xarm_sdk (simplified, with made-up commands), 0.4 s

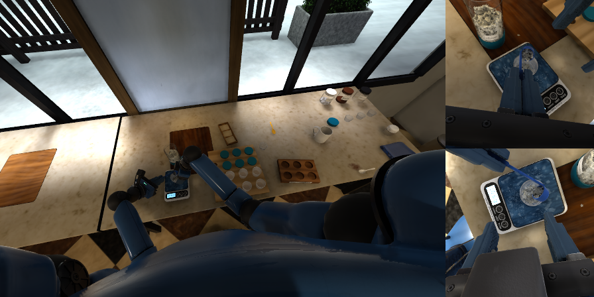R 461 139 159, 7 41 -91, 98 -18 0, 66. L 461 239 148, 58 -48 -66, -68 -73 -6, 6. Base. Head -10 57. Camera 98 -13 922, 53 -10 -84, -18 -98 0
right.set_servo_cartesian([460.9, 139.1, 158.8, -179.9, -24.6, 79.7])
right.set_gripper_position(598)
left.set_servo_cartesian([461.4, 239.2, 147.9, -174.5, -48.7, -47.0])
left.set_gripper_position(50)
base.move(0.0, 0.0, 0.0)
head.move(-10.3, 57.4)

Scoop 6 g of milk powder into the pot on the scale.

right.set_servo_cartesian([461.1, 139.3, 158.7, -179.9, -24.6, 79.5])
left.set_servo_cartesian([502.9, 237.2, 210.5, -174.5, -39.0, -47.2])
left.set_gripper_position(0)
head.move(-10.3, 57.3)
